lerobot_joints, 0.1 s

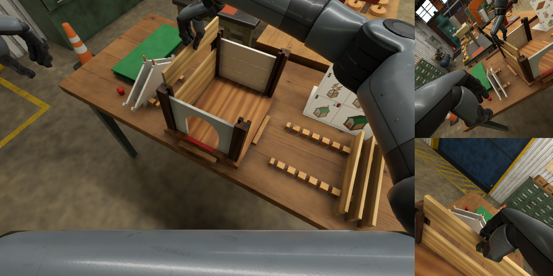R joints 80 29 -66 65 94 -56 -16, 691 50 286, -3 2 -100, 44 90 1, 3, tips 18 35 123, 24 55 125, 6 55 124, -13 53 120. L joints -7 74 28 125 87 -79 3, 477 382 381, 0 0 -100, -91 42 0, 22, tips 17 -27 124, 25 -66 125, 6 -66 124, -14 -66 121. Torso joints 768. Base. Head 0 60. Camera 117 0 686, 50 0 -87, 0 -100 0
{"right_j1.pos": 80.0, "right_j2.pos": 28.9, "right_j3.pos": -65.6, "right_j4.pos": 64.8, "right_j5.pos": 94.1, "right_j6.pos": -56.5, "right_j7.pos": -16.4, "right_grip.pos": 4, "right_thumb_x.pos": 17.7, "right_thumb_y.pos": 35.1, "right_thumb_z.pos": 123.0, "right_index_x.pos": 24.2, "right_index_y.pos": 55.2, "right_index_z.pos": 124.6, "right_middle_x.pos": 5.6, "right_middle_y.pos": 54.9, "right_middle_z.pos": 123.8, "right_ring_x.pos": -13.1, "right_ring_y.pos": 53.3, "right_ring_z.pos": 120.4, "left_j1.pos": -6.9, "left_j2.pos": 74.4, "left_j3.pos": 27.9, "left_j4.pos": 125.5, "left_j5.pos": 86.6, "left_j6.pos": -78.9, "left_j7.pos": 3.4, "left_grip.pos": 23, "left_thumb_x.pos": 16.7, "left_thumb_y.pos": -27.3, "left_thumb_z.pos": 123.7, "left_index_x.pos": 25.3, "left_index_y.pos": -66.3, "left_index_z.pos": 124.6, "left_middle_x.pos": 5.6, "left_middle_y.pos": -65.9, "left_middle_z.pos": 124.4, "left_ring_x.pos": -14.3, "left_ring_y.pos": -66.1, "left_ring_z.pos": 121.1, "t1.pos": 768.1, "forward.pos": 0.0, "left.pos": 0.0, "turn_left.pos": 0.0, "pan.pos": 0.0, "tilt.pos": 60.1}

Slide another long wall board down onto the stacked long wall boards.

{"right_j1.pos": 79.0, "right_j2.pos": 27.5, "right_j3.pos": -66.2, "right_j4.pos": 63.1, "right_j5.pos": 93.4, "right_j6.pos": -55.9, "right_j7.pos": -17.1, "right_grip.pos": 0, "right_thumb_x.pos": 22.7, "right_thumb_y.pos": 74.1, "right_thumb_z.pos": 102.0, "right_index_x.pos": 22.2, "right_index_y.pos": 29.7, "right_index_z.pos": 111.1, "right_middle_x.pos": 5.6, "right_middle_y.pos": 46.0, "right_middle_z.pos": 119.0, "right_ring_x.pos": -13.2, "right_ring_y.pos": 46.3, "right_ring_z.pos": 117.3, "left_j1.pos": -6.8, "left_j2.pos": 74.4, "left_j3.pos": 27.9, "left_j4.pos": 125.5, "left_j5.pos": 86.6, "left_j6.pos": -78.9, "left_j7.pos": 3.5, "left_grip.pos": 23, "left_thumb_x.pos": 16.8, "left_thumb_y.pos": -27.4, "left_thumb_z.pos": 123.7, "left_index_x.pos": 25.7, "left_index_y.pos": -66.2, "left_index_z.pos": 124.6, "left_middle_x.pos": 5.6, "left_middle_y.pos": -66.0, "left_middle_z.pos": 124.5, "left_ring_x.pos": -14.6, "left_ring_y.pos": -66.2, "left_ring_z.pos": 121.1, "t1.pos": 768.0, "forward.pos": 0.0, "left.pos": 0.0, "turn_left.pos": 0.0, "pan.pos": 0.0, "tilt.pos": 60.1}
